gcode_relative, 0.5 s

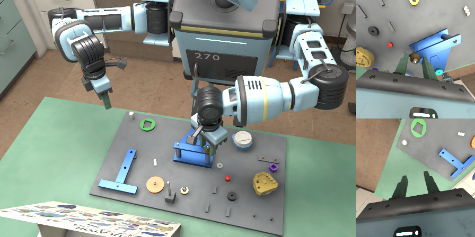R 412 -343 1084, 0 0 -100, 71 70 0, 43. L 474 17 1003, 0 0 -100, -62 -79 0, 35. Base. Camera 1042 96 1843, -61 -18 -77, -23 97 -5

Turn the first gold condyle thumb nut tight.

T2 G91 G1 X0.2 Y0.1 Z0.0 A0.1 B-0.1 C63.1 S35.3
